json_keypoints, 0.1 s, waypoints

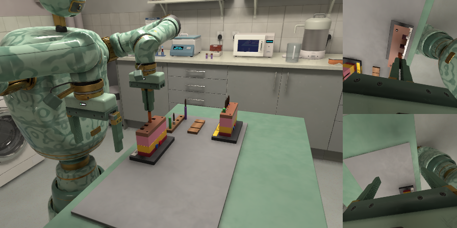R 411 -272 187, 0 0 -100, -100 0 0, 110. L 401 9 172, 0 1 -100, -100 0 0, 6. Base. Camera 781 -664 468, -37 84 -39, 92 39 -3
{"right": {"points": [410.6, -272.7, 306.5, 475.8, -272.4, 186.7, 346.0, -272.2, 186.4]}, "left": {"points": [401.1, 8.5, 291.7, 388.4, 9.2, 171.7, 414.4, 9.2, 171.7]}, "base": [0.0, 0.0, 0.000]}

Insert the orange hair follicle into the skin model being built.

{"right": {"points": [411.9, -270.4, 307.0, 476.7, -271.3, 186.9, 346.7, -271.3, 187.1]}, "left": {"points": [402.6, 9.8, 257.6, 391.1, 10.0, 137.7, 411.4, 10.0, 137.5]}, "base": [0.4, -0.2, 0.001]}
